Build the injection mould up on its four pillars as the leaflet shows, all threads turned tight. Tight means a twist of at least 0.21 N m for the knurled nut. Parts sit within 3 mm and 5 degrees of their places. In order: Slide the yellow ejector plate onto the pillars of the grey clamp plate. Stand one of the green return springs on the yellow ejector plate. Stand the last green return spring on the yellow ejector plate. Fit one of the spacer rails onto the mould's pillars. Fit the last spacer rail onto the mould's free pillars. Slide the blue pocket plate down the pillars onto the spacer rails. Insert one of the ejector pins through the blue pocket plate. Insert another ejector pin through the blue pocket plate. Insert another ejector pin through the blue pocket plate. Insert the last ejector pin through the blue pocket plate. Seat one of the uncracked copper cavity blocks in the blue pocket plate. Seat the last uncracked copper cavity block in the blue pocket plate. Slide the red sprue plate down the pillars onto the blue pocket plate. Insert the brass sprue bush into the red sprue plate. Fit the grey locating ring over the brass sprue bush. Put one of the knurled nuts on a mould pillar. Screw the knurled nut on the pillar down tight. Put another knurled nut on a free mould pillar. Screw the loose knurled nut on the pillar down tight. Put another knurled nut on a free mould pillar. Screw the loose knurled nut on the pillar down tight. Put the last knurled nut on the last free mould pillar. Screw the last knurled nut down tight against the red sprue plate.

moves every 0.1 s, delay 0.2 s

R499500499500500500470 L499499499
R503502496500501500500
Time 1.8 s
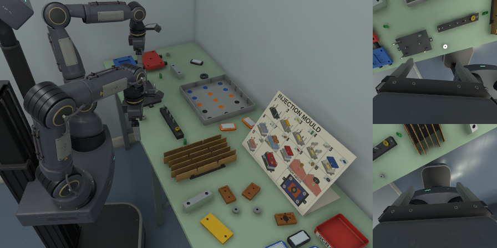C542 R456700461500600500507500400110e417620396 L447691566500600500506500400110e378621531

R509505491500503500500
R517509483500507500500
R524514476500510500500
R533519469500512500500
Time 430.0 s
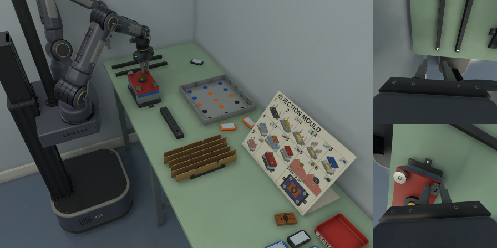C542 R441740622500600500570500571025e414639562 L382729669500600500542500409037e326623642

R500500498500561500500
R499500498500561500500
R499500498500560500500
R499500498500561501500
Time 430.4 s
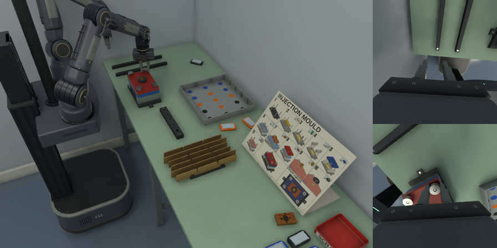C542 R441740622500600501600500493025e406638567 L382729669500600500542500409037e326623642

R499500498500559501500e480504514
R499500498500560501500
R499500498500560501500
R499500498500557501500
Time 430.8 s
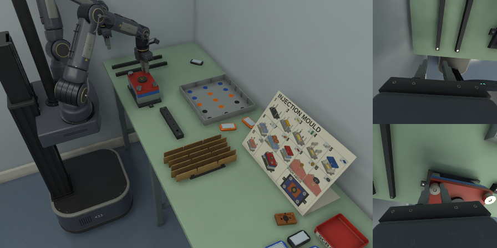C542 R442740622500600501558500419025e398638572 L382729669500600500542500409037e326623642

R499500498500536501500
R499499498500513500500
hold
hold
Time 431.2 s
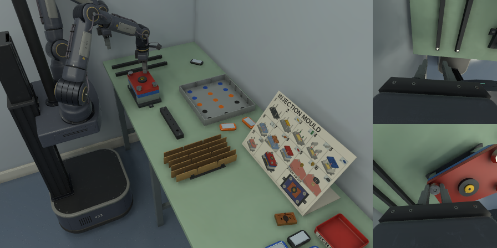C542 R442740622500600500498500400025e392640577 L382729669500600500542500409037e326623642

R499500498500520500500
R499500498500536500500
R499500498500528500500
R499500499500513500500
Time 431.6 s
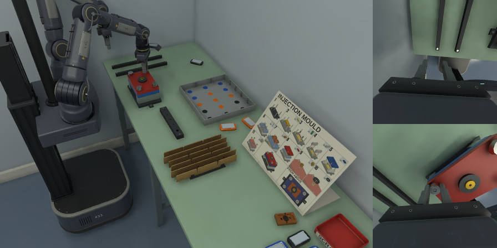C542 R442740622500600500479501402025e390641577 L382729669500600500542500409037e326623642

hold
hold
R499500498500510500500e495504504
R499500498500518501500
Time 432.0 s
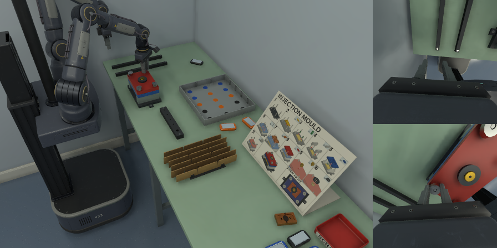C542 R442740622500600500462500407025e388642579 L382729669500600500542500409037e326623642

R499499498500515500500
R499499499500507500500
hold
hold
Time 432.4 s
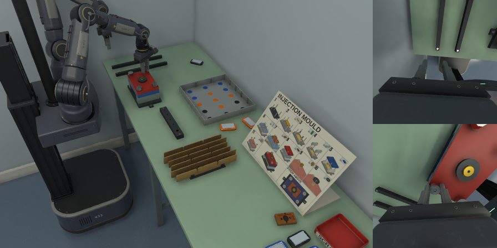C542 R441740622500600500448500415025e387643580 L382729669500600500542500409037e326623642

R499499499500507500500
R499499499500512500500
R499499499500510500500
hold
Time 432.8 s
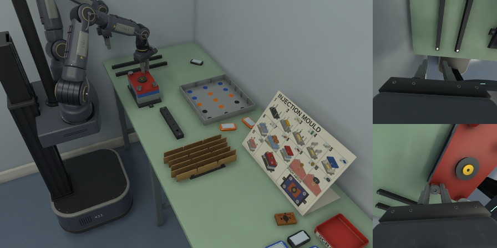C542 R441740622500600500443500418025e386643580 L382729669500600500542500409037e326623642

hold
R499499499501502500512
hold
hold
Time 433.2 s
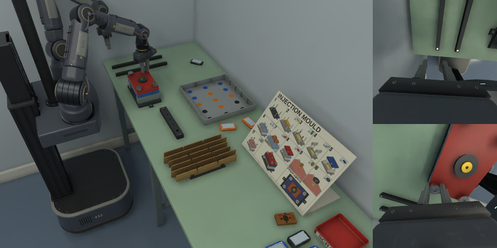C542 R441740622500600500439500421025e386644581 L382729669500600500542500409037e326623642

R500500498500501500500
R501498498
R501491498
R501482496
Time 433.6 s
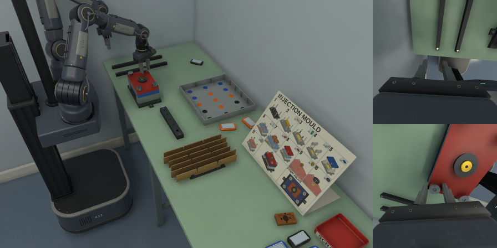C542 R441740622500600500438500422037e386644581 L382729669500600500542500409037e326623642

R504476489500498500500
R509475479500495500500
R516484465500491500500
R521492453500488500500e513483478
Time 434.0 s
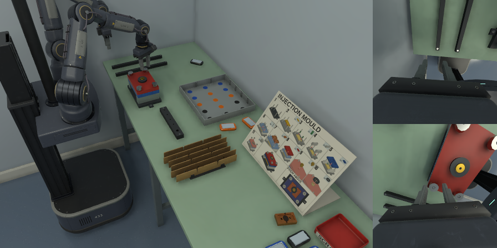C542 R443733619500600500439500421037e385641578 L382729669500600500542500409037e326623642

R524497447500487500500e516485476
R524499447500487500500e518487475
R521502455500489500500
R515504466500491500500
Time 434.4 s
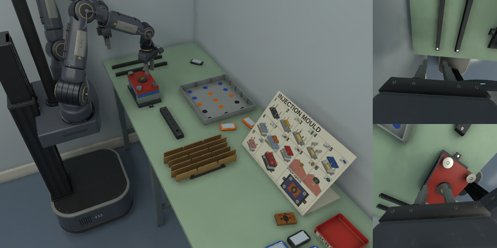C542 R451730600500600501453501412037e390634568 L382729669500600500542500409037e326623642

R509510478
R504514490500498499500
R500516497
R499515499
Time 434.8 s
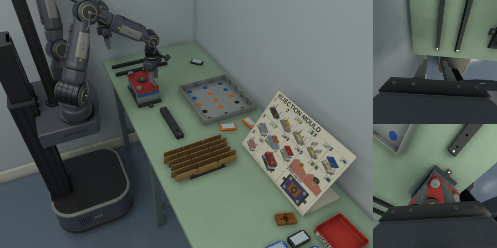C542 R457733588500600501463501407037e397631561 L382729669500600500542500409037e326623642

R499513499500500500500
R500511499
R500507499
hold
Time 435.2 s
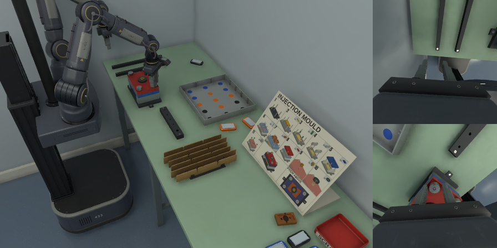C542 R457739587500600501464501407037e399633563 L382729669500600500542500409037e326623642

hold
hold
R499499499500500500463
hold
hold
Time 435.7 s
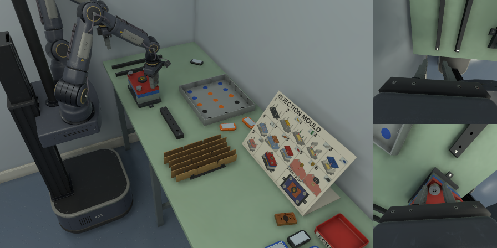C542 R457740587500600501463501407037e400633564 L382729669500600500542500409037e326623642

R500500499
hold
hold
R500500498500504500500
R500500498500512500500
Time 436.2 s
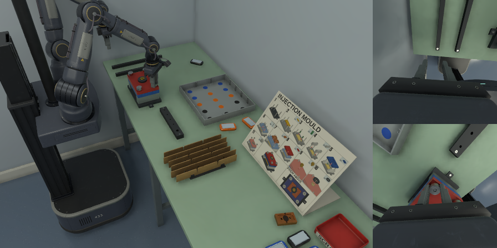C542 R457740588500600501464501407025e400633564 L382729669500600500542500409037e326623642

R500500498500515500500
hold
hold
hold
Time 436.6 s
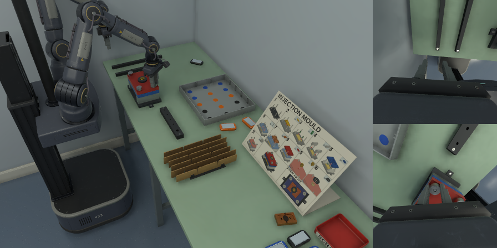C542 R457740588500600500453500412026e399634565 L382729669500600500542500409037e326623642

R499500498500502500511
hold
hold
hold
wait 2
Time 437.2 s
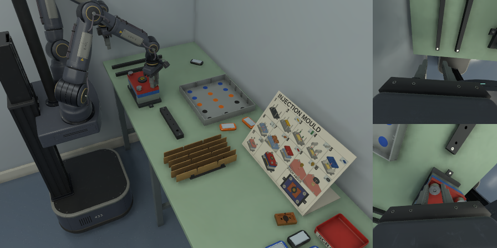C542 R457740587500600500451500413036e399634565 L382729669500600500542500409037e326623642

R500495500
R500487499
R499478496500498500500
R496469490500494500500
